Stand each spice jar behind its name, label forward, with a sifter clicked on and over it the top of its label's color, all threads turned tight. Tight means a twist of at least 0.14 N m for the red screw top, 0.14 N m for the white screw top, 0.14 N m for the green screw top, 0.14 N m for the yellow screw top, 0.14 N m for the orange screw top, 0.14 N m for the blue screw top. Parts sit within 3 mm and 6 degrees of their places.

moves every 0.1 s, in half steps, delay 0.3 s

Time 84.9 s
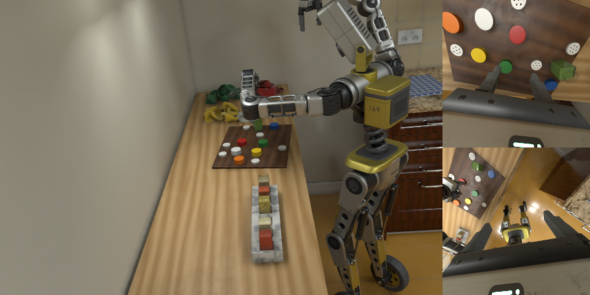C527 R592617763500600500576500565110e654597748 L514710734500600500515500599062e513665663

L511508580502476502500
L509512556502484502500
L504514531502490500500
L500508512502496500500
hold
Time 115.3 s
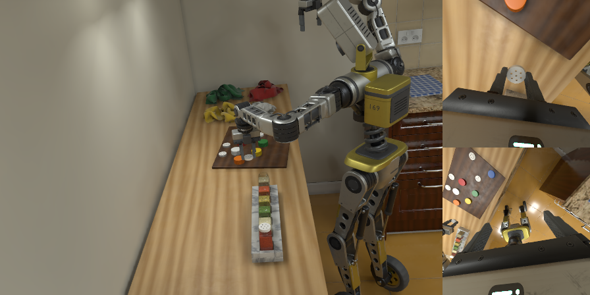C527 R592617763500600500576500565110e655595749 L501718650500600500600500508037e536659589

L458480381
L466486378
L473490375
L483490373e528500486
L495490374e530500486
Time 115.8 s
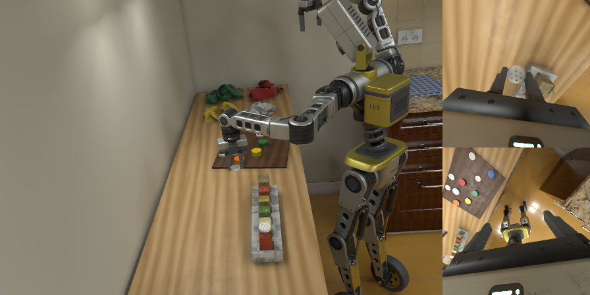C527 R592617763500600500576500565110e655595749 L488711618500600501600500508037e548659581

L509490374e534502484
L521490376
L537492380
L548494383
L559496391e546498486
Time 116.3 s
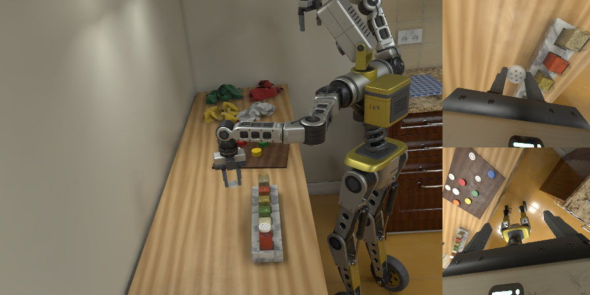C527 R592617763500600500576500565110e655595749 L486708584500600501600500508037e557658576

Re498502500 L566500400e550506487
L566502418e546508488
L559506435
L544514456
L528518474
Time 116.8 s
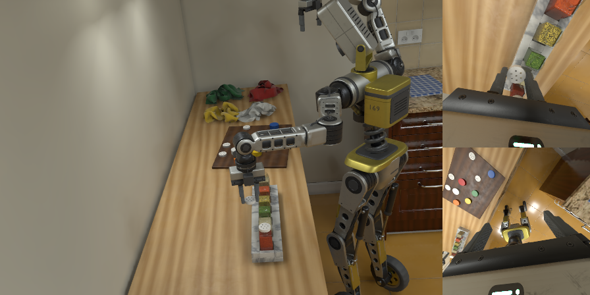C527 R592616763500600500576500565110e654596749 L501707554500600500600500507037e570658572

L512512489
hold
L500500500
hold
hold
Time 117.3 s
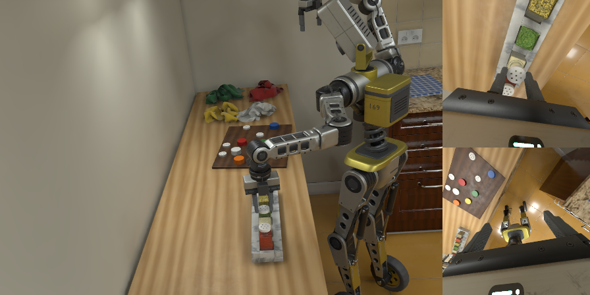C527 R592617763500600500576500565110e655595749 L510710545500600500600500507037e577659571

hold
L500502502
L500506502
L500510500
L500510500
L500510500
L500510500
L500510500
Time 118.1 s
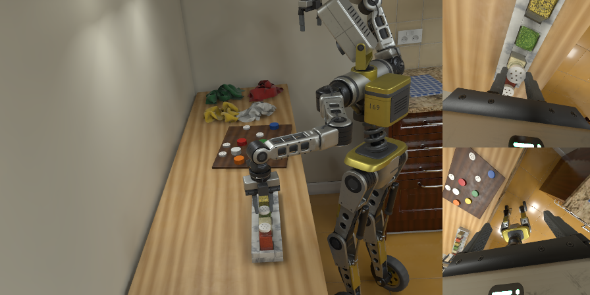C527 R592617763500600500576500565110e655595749 L510712546500600500600500507037e577659571

L500510500
L500510500
L500510500
L500512502
L500502500500500500500
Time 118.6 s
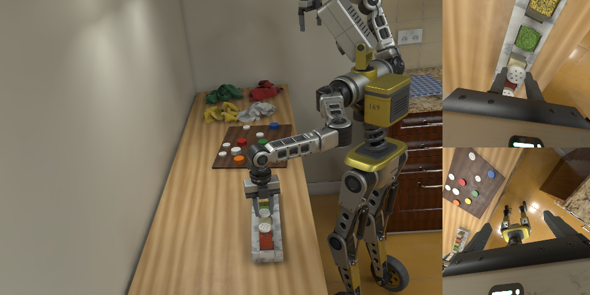C527 R592617763500600500576500565110e655595749 L510714546500600500600500507037e577660571

hold
hold
hold
hold
hold
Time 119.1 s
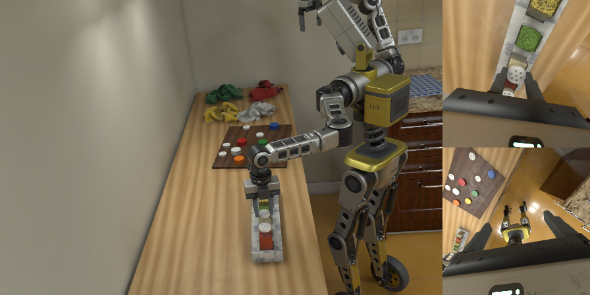C527 R592617763500600500576500565110e655595749 L510715545499600499600501507037e578660571

Re493514495 L500498500500500498500
L502492502
L500486502
L500484500
L500486500
L500492500
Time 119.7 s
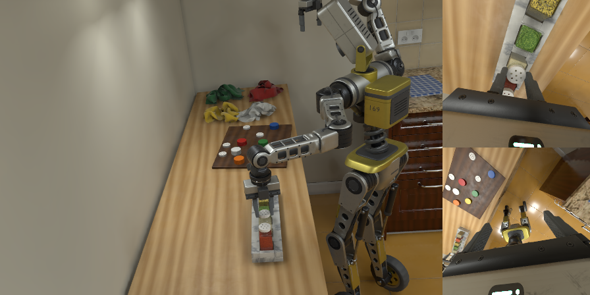C527 R592617763500600500576500565110e654597749 L510714546500600500600500507037e577661571

hold
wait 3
L502500498
hold
hold
hold
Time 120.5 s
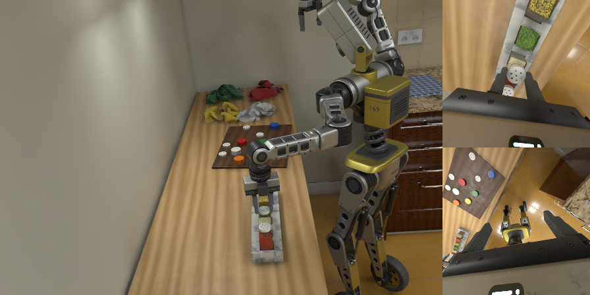C527 R592617763500600500576500565110e654596749 L510712546500600500600500507037e577659571

L500504500
L498508500
L498510500
L498510502
L498508502
L498508500
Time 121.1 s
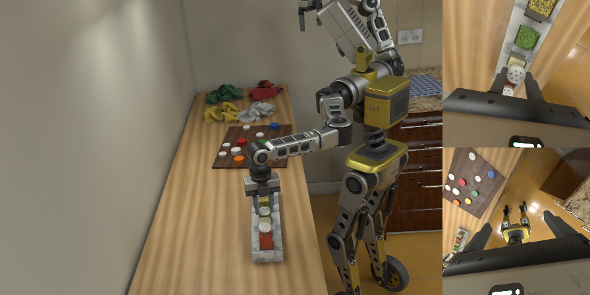C527 R592617763500600500576500565110e654596749 L510712545500600500600500508037e577660571

L500510500
L500510500
L500510500
L500514500
L500500500
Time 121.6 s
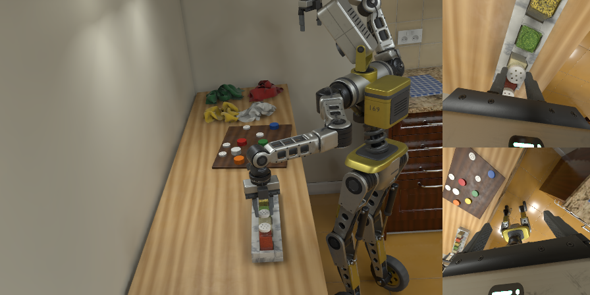C527 R592617763500600500576500565110e654596749 L509715546500600500600500507037e577661571

hold
hold
hold
hold
hold
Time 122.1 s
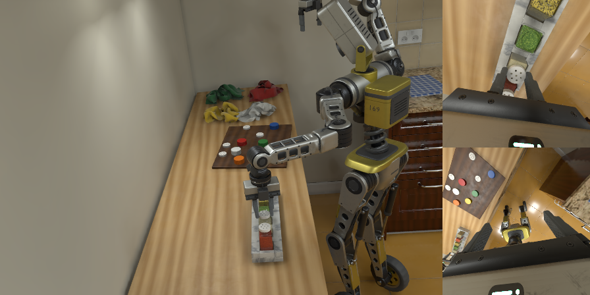C527 R592617763500600500576500565110e654596749 L510716545500600500600500507037e577661571

L500502500
L500506500
L500512500
L500518500
L500522500
L500524500
L500526500
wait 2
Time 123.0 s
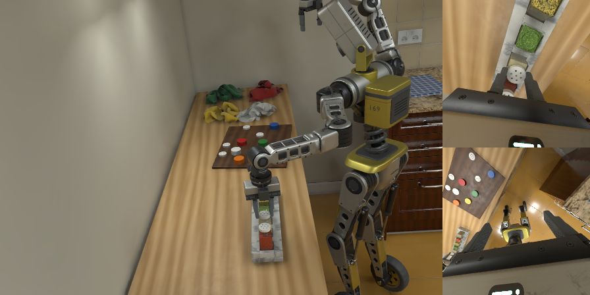C527 R593617763500600500576500565110e654596749 L510716545499600499600501508037e577661571

L500514502
L500504502502502498515
L500502502
L500500500
hold
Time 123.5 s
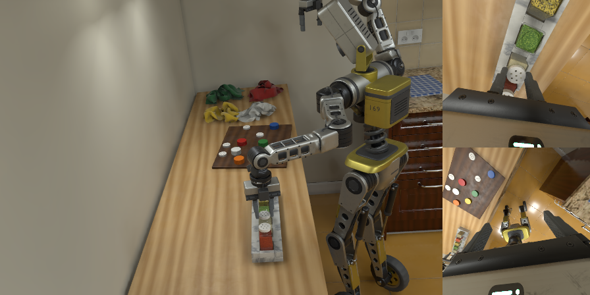C527 R592617763500600500576500565110e654596749 L510716545500600499600500507037e577661571

L500494500
L499478504500498500500
L496460512500498500504
L494458529500496500500
L489470551500492500500e504490501
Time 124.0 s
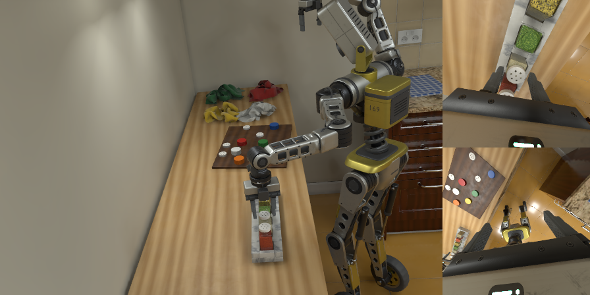C527 R592617763500600500576500565110e654596748 L510715546500600500600500507052e577661571

L481486578500488500500
L476496600500486500500e492500501
Re502496500 L474500616500484500500e484502502
L473500624502484500500e475500503
L471500623502484500500e463500505
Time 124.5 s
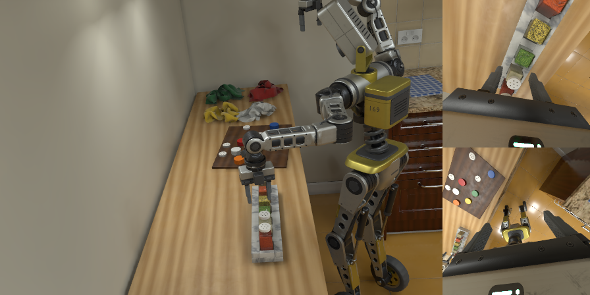C527 R592617763500600500576500565110e654597748 L506708560500600499599500514056e578657571

L471502623500482500500e455504508
L471502623500482500500
L473502624502482500500
L473502624502482500500
L473506622502482500500e423506530
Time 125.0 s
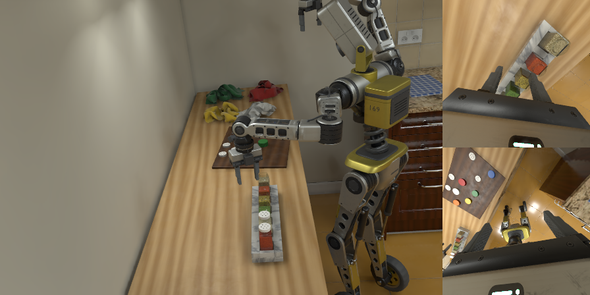C527 R592617763500600500576500565110e654596748 L499708593500600499596501529056e570657572

L471514621502482500500e418514537
L471522621500482500500
L471526621500484500500
L472528619500484500500
L474526620502482500500
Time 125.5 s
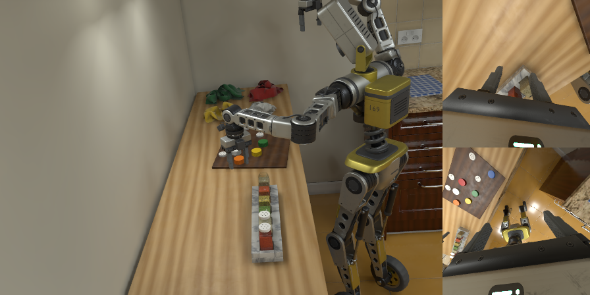C527 R592617763500600500576500565110e654596748 L491710626500600500590500545056e550658580

L474526620502482500500
L472526619500484502500
L472528619500484502500
L474528620502484500500
L474526620502484500500
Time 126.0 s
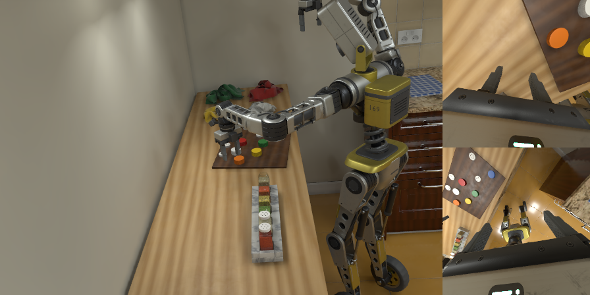C527 R592617763500600500576500565110e654596748 L484717659501600500581500558056e528661598

L474526618500484502500e463516608
L474526614500484502500e473512609
L477522598500486502500e485510597
L481522578500490500500
L487522555502492500500
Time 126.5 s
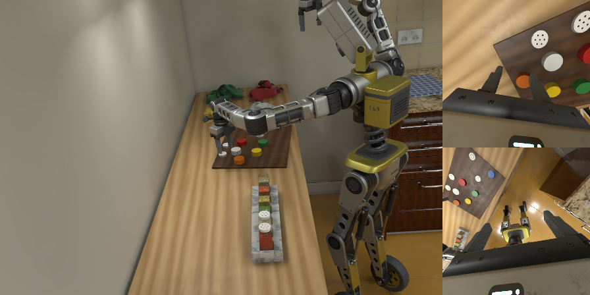C527 R592617763500600500576500565110e654596748 L477725692500600500571500570056e513667626

L491522533
L496514516
hold
hold
hold
